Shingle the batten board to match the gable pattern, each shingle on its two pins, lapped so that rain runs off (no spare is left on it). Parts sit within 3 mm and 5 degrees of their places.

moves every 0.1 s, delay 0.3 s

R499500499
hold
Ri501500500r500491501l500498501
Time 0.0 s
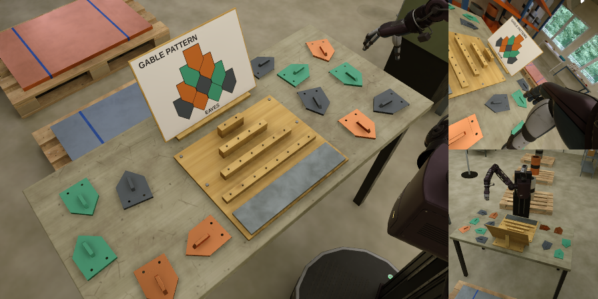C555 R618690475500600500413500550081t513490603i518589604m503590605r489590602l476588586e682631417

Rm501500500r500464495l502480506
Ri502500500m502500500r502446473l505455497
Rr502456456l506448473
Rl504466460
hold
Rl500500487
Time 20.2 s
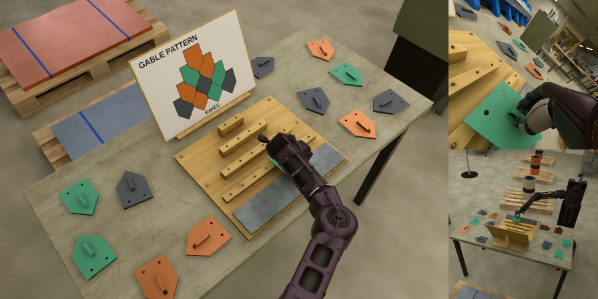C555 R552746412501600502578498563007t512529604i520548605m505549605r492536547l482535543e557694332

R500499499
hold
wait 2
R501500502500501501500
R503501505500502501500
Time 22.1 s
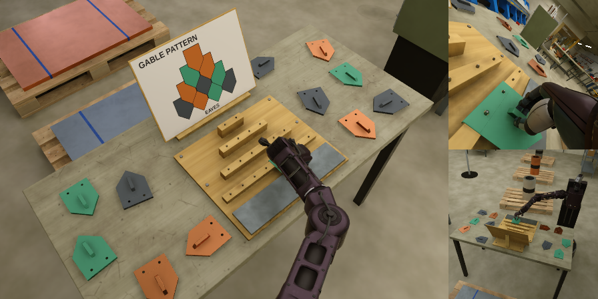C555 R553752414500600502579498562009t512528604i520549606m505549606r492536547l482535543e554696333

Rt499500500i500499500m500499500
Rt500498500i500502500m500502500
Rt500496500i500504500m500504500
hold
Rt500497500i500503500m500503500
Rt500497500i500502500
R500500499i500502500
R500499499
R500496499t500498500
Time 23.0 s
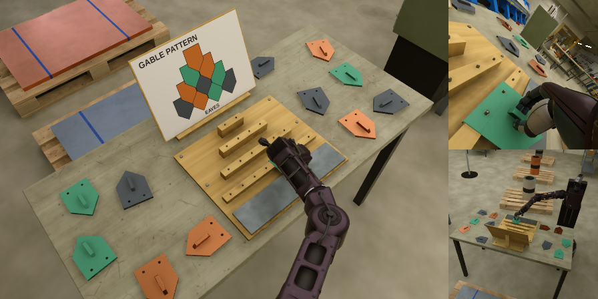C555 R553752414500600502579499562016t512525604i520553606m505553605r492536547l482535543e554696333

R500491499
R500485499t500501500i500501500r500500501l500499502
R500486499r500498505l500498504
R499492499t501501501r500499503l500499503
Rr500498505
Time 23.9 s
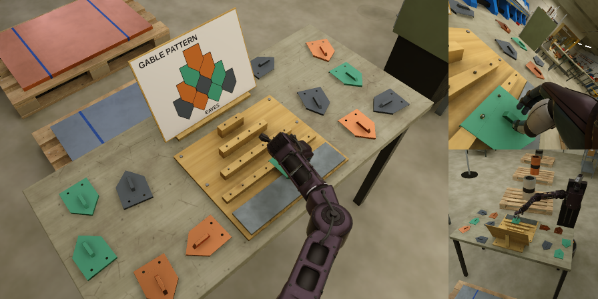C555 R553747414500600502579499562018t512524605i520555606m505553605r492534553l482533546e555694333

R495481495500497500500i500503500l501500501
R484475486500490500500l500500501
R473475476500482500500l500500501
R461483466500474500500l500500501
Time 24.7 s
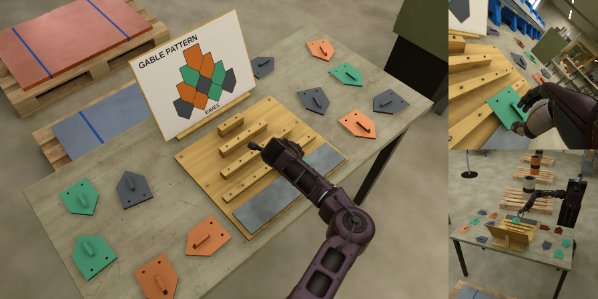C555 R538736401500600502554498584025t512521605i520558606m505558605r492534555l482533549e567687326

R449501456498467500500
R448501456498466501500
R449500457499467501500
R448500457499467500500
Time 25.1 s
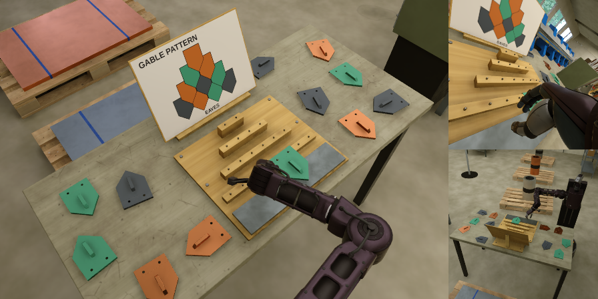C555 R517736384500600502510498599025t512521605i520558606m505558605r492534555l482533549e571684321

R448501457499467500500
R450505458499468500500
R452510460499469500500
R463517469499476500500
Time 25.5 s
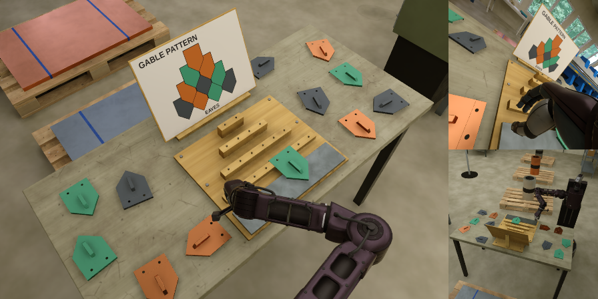C555 R497736366500600501465499594025t512521605i520558606m505558605r492534555l482533549e570686323

R476521479499484500500
R488519489500492500500e495505504
R495513496
R498506499
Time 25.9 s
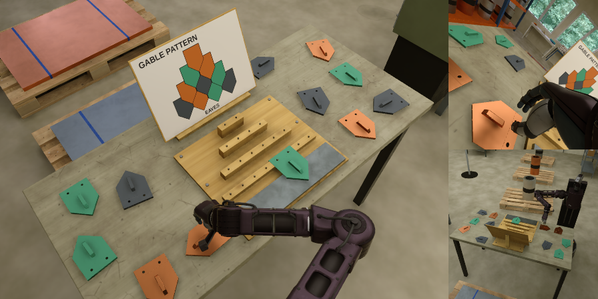C555 R481743353501600500434501575025t512521605i520558606m505558605r492534555l482533549e564692327

hold
hold
hold
hold
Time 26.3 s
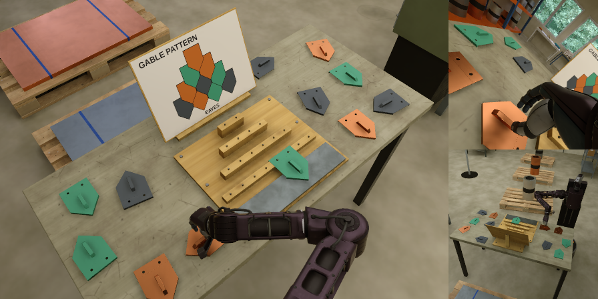C555 R481746353500600500433500575025t512521605i520558606m505558605r492534555l482533549e563692328

R500511500
R500522500500501501500t500501500i500499500m500498500
R499526500
R499524500t500502500m500499500
R499517499t501507498i500496499m500498499
R499510499t500501500i500499500m500499500
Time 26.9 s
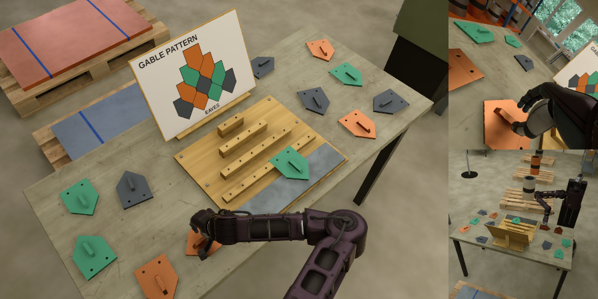C555 R481751353500600500434500575024t512521605i520558606m505558605r492534555l482533549e562694328

Rt501506498i499496499m500497499
R500502499t501510498i499495499m500495499r500500498l501500498
Rt501514496i499493498m500493498
Rt501512496i499494498r500500497
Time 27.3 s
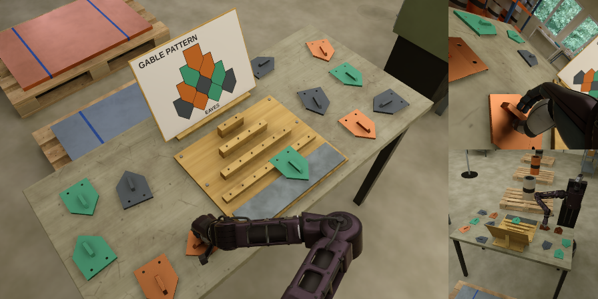C555 R480757353499600500434500575017t513526604i520555605m505556605r492534555l482533549e562696328

R499500500t501511496i499494498m500495498l500500498
R499496500r500500498
R499489500r500500498l500500498
R499478500m499495498r500500498l500501498
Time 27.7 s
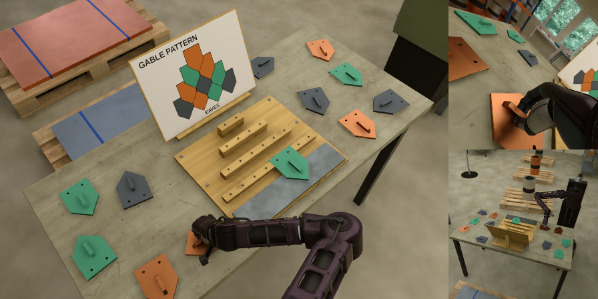C555 R481758353499600500434500575008t513531603i519551604m506552604r492534552l482533547e562696328

R500470499r500500498
R500464499
R500462499r500501498l500501498
R499467499
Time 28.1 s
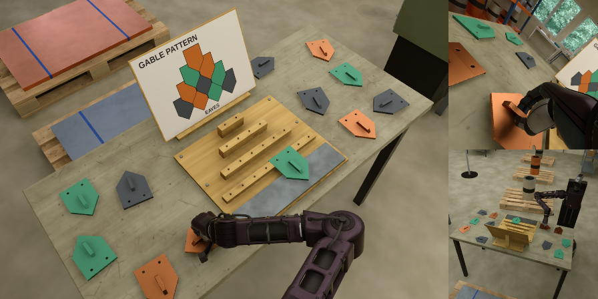C555 R481750353499600500434499575008t513531603i519551604m505552604r492534550l482534545e563694328

R499476500
R499487500
R499495499m500495498r500501499
hold
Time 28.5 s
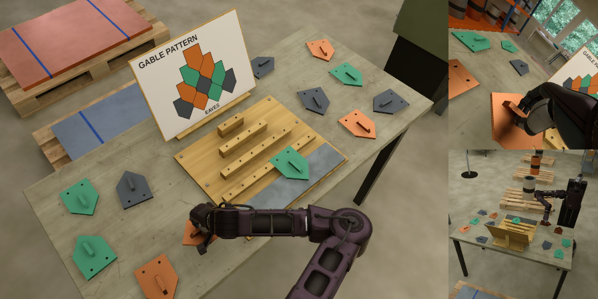C555 R481737353499600500434499575008t513531603i519551604m505551604r492534548l482535543e564690328

hold
hold
B500497501
B499492502
B499487503
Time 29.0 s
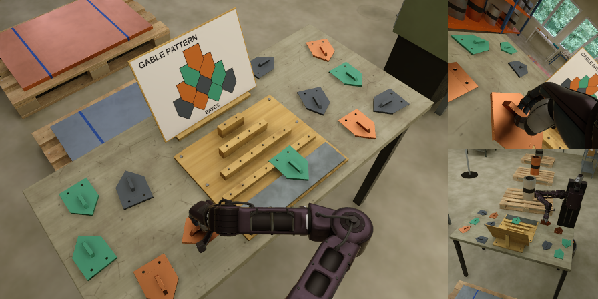C555 R481736353499600500434500575008t513531603i519551604m505551604r492535547l482535543e564690328

B498481504
B498476506
B498470507
B497466508
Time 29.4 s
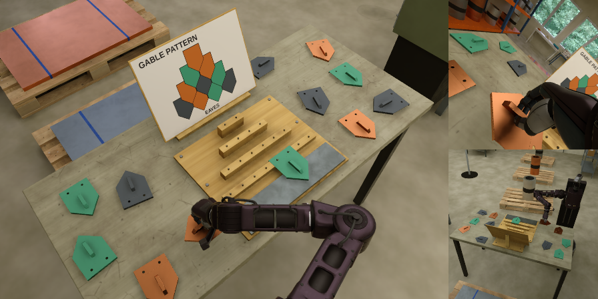C555 R485736356499600500433500574008t513531603i519551604m505551604r492535547l482535543e567690331

B497461509
B497457510
B496453511
B496450513
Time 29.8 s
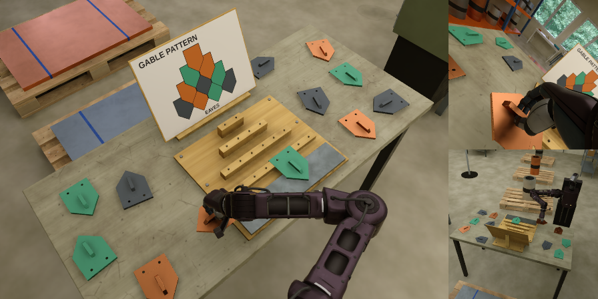C555 R493736364499600500432500573008t513531603i519551604m505551604r492535547l482535543e577690341

R500499499 B496446513
B496444513
B495440514
B495438515
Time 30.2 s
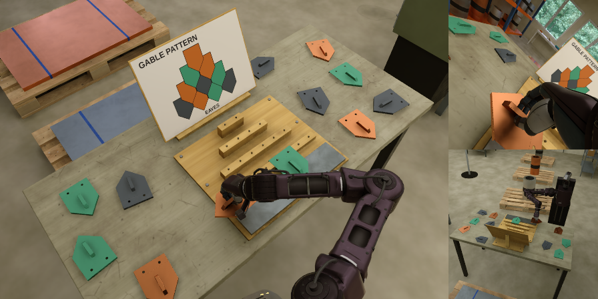C555 R506736376499600500429500570008t513531603i519551604m505551604r492535547l482535543e590690357

B495437515
B495437515
B495437515
B495435516
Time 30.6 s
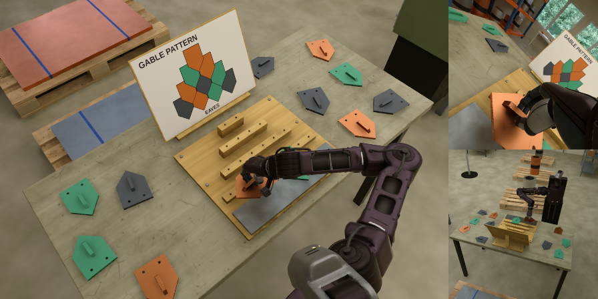C555 R521736392499600500426500567008t513531603i519551604m505551604r492535547l482535543e606690376

B496436516
Rt500511496r499501499 B496438515
B495439514
B495442514
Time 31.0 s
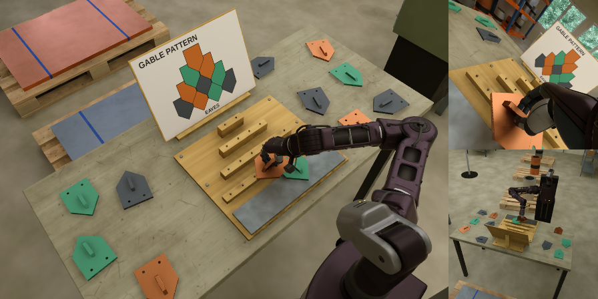C555 R538736411499600500422499563008t513531603i519551604m505551604r492535547l482535543e622690397

B496444513
B496447513
B496449512
B496454511
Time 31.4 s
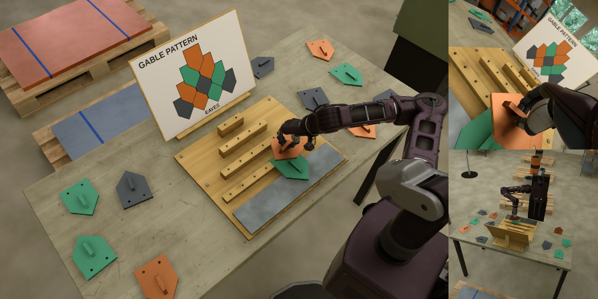C555 R549736425499600500420500560008t513531603i519551604m505551604r491536547l482535543e635690417

B497458510
B497462509
B497466508
B498472507
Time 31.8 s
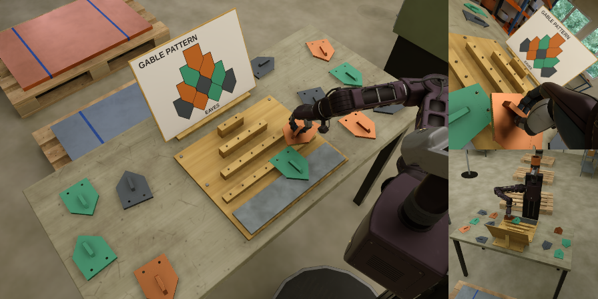C555 R559736439499600500418500558008t513531603i519551604m505551604r491536547l482535543e646690434

B498477506
B498482504
B499488503
B500493502
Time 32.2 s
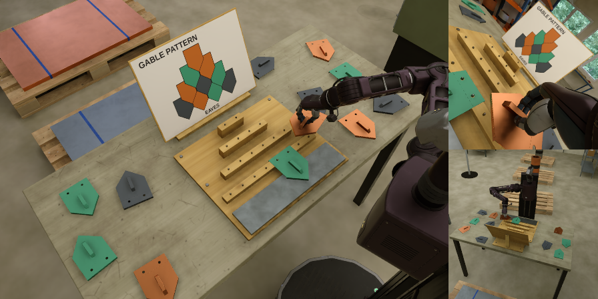C555 R565736448499600500417500556008t513531603i519551604m505551604r491536547l482535543e652690444

hold
hold
hold
hold
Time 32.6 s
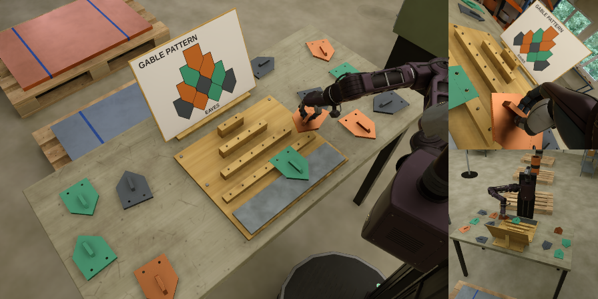C555 R566736450499600500417500555008t513531603i519551604m505551604r491536547l482535543e653690447

hold
R494499490500494500500
R487499480500487500500
R479499467500478500500
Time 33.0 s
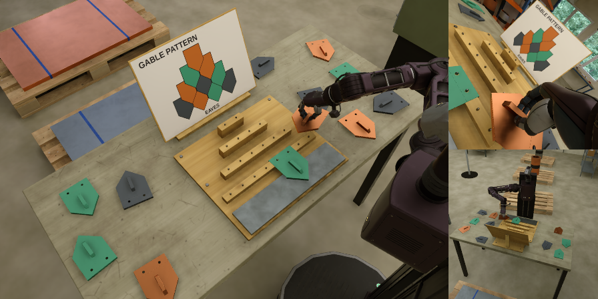C555 R566736450499600500416500555008t513531603i519551604m505551604r491536547l482535543e653690447

R473500458501471500500
R468500449501465501500
R465499444500461501500
R463499440500459501500
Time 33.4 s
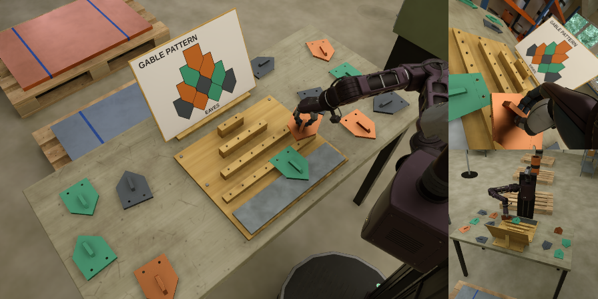C555 R559736438499600500404499529008t513531603i519551604m505552604r491536547l482535543e646693449

R463500441500459500500e444513504
R464505441500460500500
R467510447499463501500
R475519459499472501500
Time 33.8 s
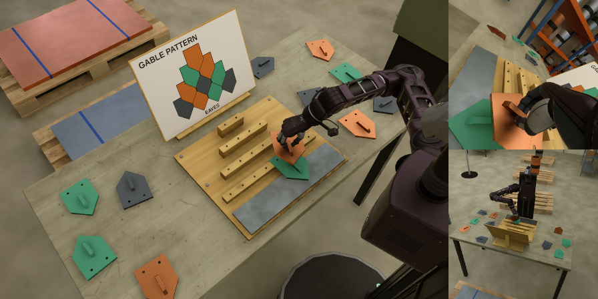C555 R544736415499600500404499473008t513531603i519551604m505552604r491536547l482535543e626700452

R485524475500483501500
R494521488500492501500
R499513496
R500506499500500500500
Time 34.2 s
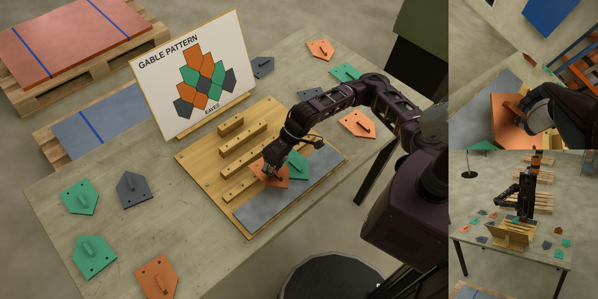C555 R533743398498600499422498437008t513531603i519551604m505552604r491536547l482535543e608707449

hold
hold
R500500499
hold
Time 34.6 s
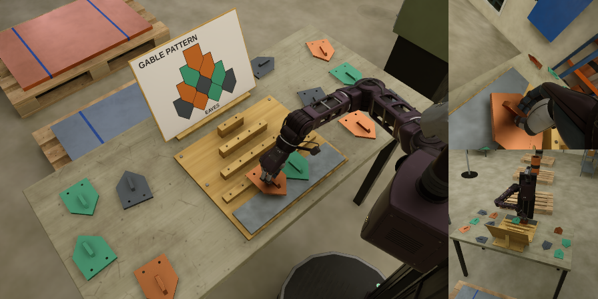C555 R533747397498600499424498435008t513531603i519551604m505552604r491536547l482535543e607709448

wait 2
R501502500501501500500
R502506500501501501500
R502508500501501501500
R501508499
R500507499
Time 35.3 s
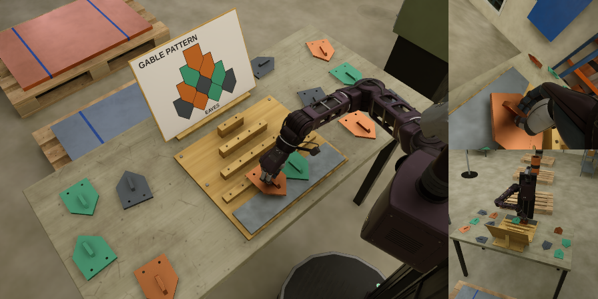C555 R533748398498600499423498436008t513531603i519551604m505552604r491536547l482535543e608709448

R500505499
R500503499
hold
R500500499
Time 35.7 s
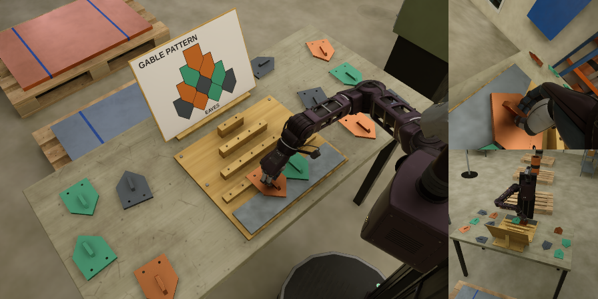C555 R534752398497600500423498437008t513531603i519551604m505552604r491536547l482535543e609711447

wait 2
R500501499t501505499i500497500m500497499
Rt500499500i500499500m500499500
R500499499i500501500m500501500
R500497499
R500492499
R500486499
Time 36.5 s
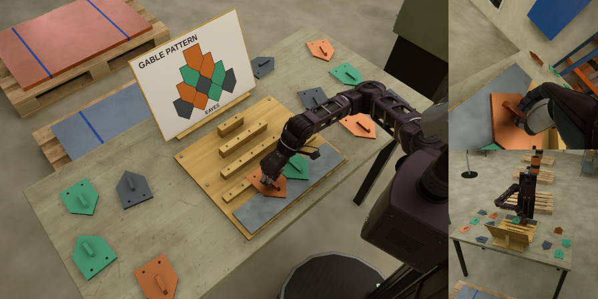C555 R534752398497600500423498437010t513530603i519552605m505552604r491536547l482535543e609711447

R500487499
R500493499t500498500i500499500r500499503l500499502
Rt500496501i501500501m500501501l501498503
Rt500496501i501501501r500498506l500498504
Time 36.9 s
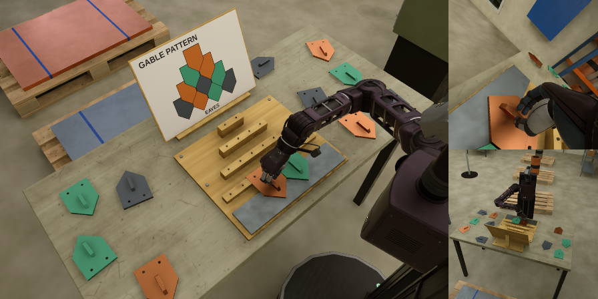C555 R534748398497600500423498437010t513530603i519553604m505553604r491536547l482535543e608709448

Rt500497502l500499502
R500498499t500494501i500505500m500505500r500500503l500500501
R501490500r500500502l501500501
R503482504
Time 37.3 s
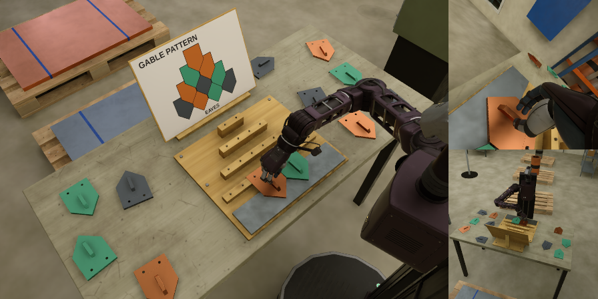C555 R534747398497600500423498437015t513526604i520553605m505554605r491534552l482533547e608709448

R509477516500502499500t500498500r500500502l500500501
R516476529500504499500l500500501
R522482542500506500500l500500501
R527489551500507500500l500500501
